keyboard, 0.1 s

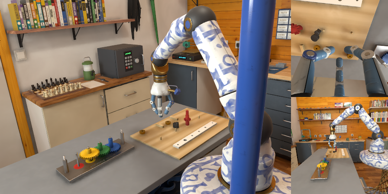R 43 454 1070, -1 100 1, -94 -1 -33, 27, tips 0 -21 147, 19 11 147, -19 11 147. Base. Camera 573, -2 33 94, 100 7 0

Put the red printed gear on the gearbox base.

> d19 w13
